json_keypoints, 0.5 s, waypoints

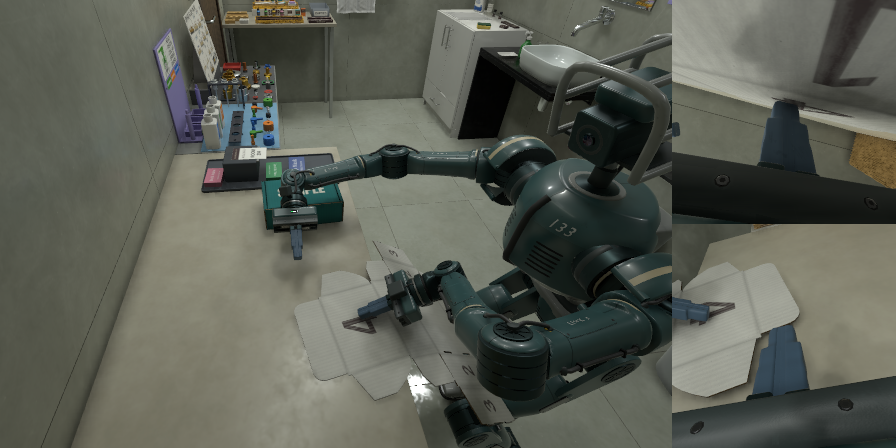R 618 -123 881, 2 93 -37, 100 -2 1, 0. L 480 23 820, 87 -5 -49, 2 100 -7, 0. Base. Camera 637 527 1525, -13 -75 -65, -99 15 2
{"right": {"points": [616.0, -234.3, 925.5, 607.9, -122.6, 881.3, 627.9, -122.9, 881.4]}, "left": {"points": [375.2, 28.9, 879.0, 479.8, 33.1, 819.4, 479.5, 13.1, 820.8]}, "base": [0.0, 0.0, 0.000]}

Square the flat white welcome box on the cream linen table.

{"right": {"points": [574.9, -271.0, 942.2, 568.5, -161.8, 892.0, 588.5, -162.1, 892.8]}, "left": {"points": [381.6, 29.4, 878.8, 479.1, 34.4, 808.3, 479.1, 14.4, 809.7]}}
